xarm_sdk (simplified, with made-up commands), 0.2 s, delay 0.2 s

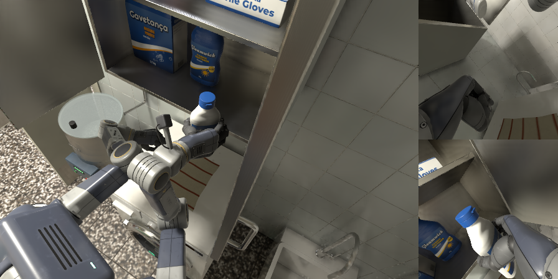R 515 -15 658, 80 49 -35, 52 -85 0, 70, tips 15 11 124, 20 95 126, 3 95 125, -13 96 122, -28 93 107. L 574 191 279, 29 -55 -79, -37 70 -62, 0, tips 21 -44 80, 18 -47 124, 6 -44 74, -10 -40 66, -22 -39 60. Camera 100 -232 1187, 56 26 -79, 51 -86 8
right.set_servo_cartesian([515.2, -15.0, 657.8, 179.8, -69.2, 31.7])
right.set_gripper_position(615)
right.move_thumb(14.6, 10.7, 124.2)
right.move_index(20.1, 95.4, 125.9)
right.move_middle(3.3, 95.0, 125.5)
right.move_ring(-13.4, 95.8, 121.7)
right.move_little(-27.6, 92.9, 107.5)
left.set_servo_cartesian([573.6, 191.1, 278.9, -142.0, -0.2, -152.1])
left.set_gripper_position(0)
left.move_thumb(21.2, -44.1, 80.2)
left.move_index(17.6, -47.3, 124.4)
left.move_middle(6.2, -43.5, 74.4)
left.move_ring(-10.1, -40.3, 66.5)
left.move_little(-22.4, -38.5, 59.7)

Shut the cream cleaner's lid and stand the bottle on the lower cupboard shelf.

right.set_servo_cartesian([515.9, -13.3, 709.2, 179.0, -70.0, 31.0])
right.set_gripper_position(481)
right.move_thumb(17.9, 37.9, 120.0)
right.move_index(21.7, 83.5, 126.7)
right.move_middle(4.0, 84.2, 125.4)
right.move_ring(-12.8, 89.7, 122.3)
left.set_servo_cartesian([573.0, 191.3, 279.1, -142.0, -0.1, -152.1])
left.move_thumb(21.3, -44.6, 81.0)
left.move_index(17.5, -48.2, 125.0)
left.move_middle(6.0, -43.3, 74.1)
left.move_ring(-10.1, -40.3, 66.4)
